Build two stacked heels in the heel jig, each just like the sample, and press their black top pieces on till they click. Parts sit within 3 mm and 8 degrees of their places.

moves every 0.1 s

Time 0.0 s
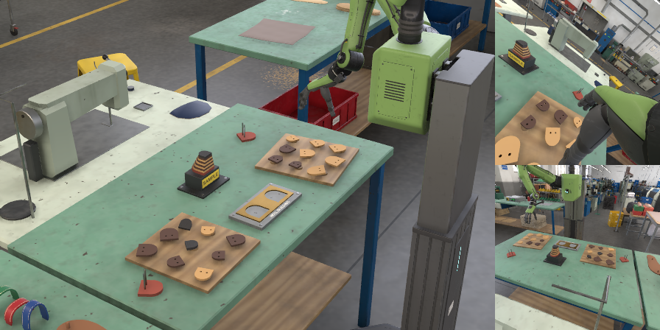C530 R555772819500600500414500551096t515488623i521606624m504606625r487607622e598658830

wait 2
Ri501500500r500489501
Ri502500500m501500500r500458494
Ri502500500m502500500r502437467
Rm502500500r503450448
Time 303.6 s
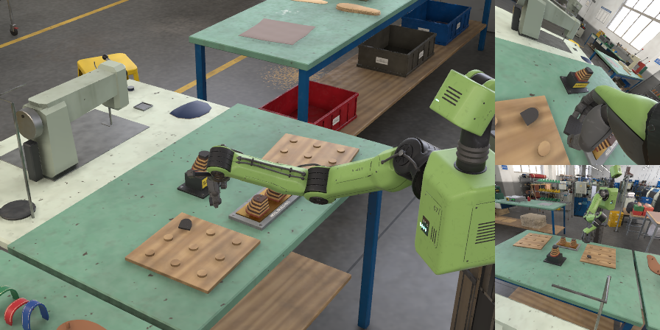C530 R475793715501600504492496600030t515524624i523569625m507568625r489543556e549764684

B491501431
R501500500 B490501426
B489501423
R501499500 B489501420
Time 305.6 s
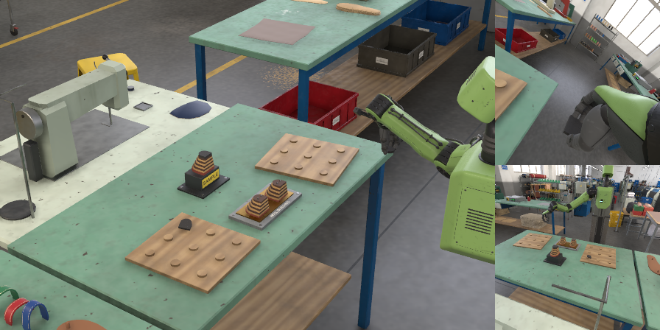C530 R610793788503600503563496577030t516524624i523569625m506567625r489543556e642764716

B545501527
R497501501 B553502532
B559502537
B563502538
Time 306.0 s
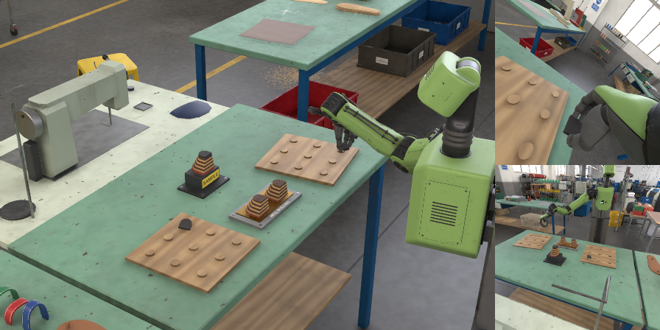C530 R571793794503600503555496583030t516524624i523569625m506567625r489543556e611764725

R499500499 B563502539
B560502539
B554502535
B546501529
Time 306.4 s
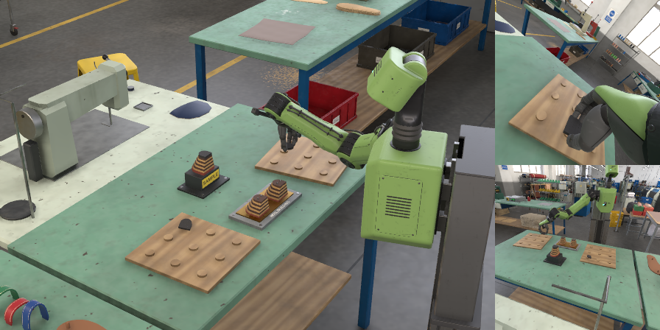C530 R525793796503600503545496589030t516524624i523569625m506567625r489543556e573765732

Rt500514497m500493498 B535501522
B523501515
R503498500 B510500507
hold
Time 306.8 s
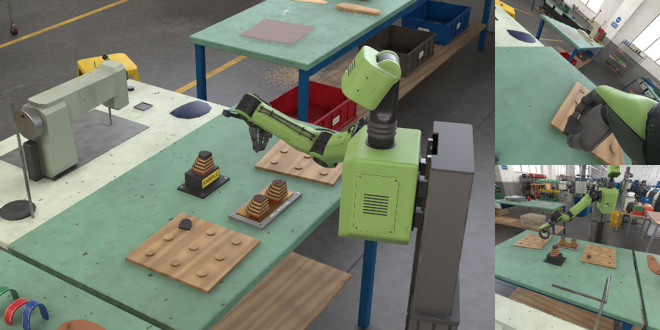C530 R506793796504600503541496591030t515524624i523569625m506568625r489543556e557764734

hold
hold
hold
hold
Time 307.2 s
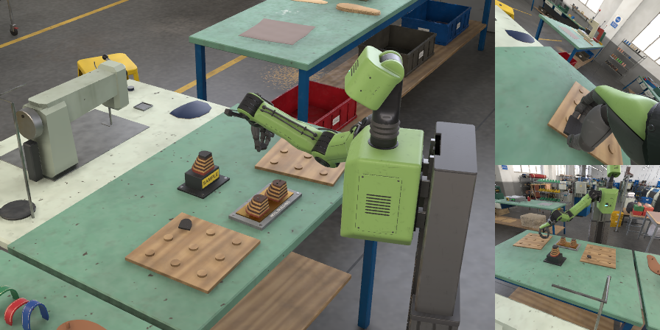C530 R507793796503600503541496591030t515524624i523569625m506568625r489543556e558764733

hold
hold
hold
hold
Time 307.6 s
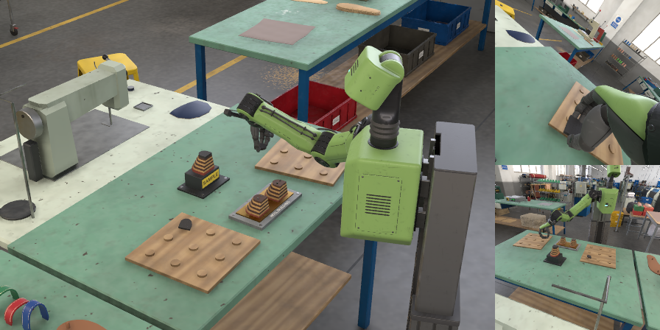C530 R507793795503600503541496591030t515524624i523569625m506568625r489543556e557764733

R504499509504498500500
R509499520508494499500
R516500534515488498500
R520501544520482497500
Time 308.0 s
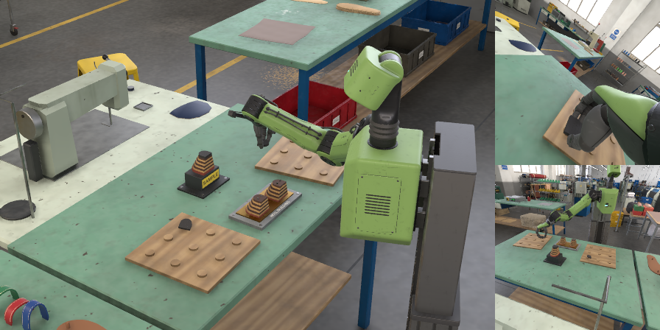C530 R511793804504599515532484593030t515524624i523569625m506568625r489543556e564764735

R518501543521477495500
R512501534519474494500
R504500522517472494500
R498500513515470493500
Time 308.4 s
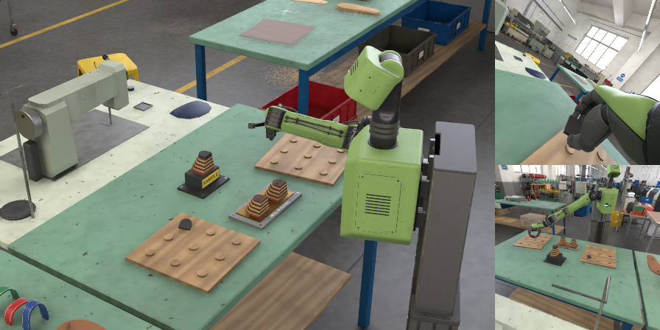C530 R516793820500590543495457590030t515524624i523569625m506568625r489543556e582760739

R492500503512469493500
R488501495510468492500
R485500486508468492500
R482500480506468492500
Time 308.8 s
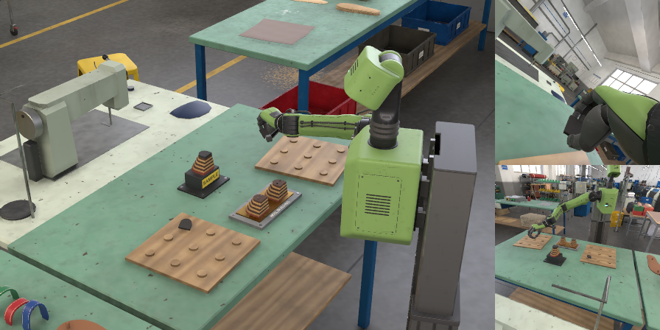C530 R511793819488583554451448569030t515524624i523569625m506568625r489543556e594750743

R481500473504468492500
R481500467502468492500
R480500462501468491500
R481500458500468491500
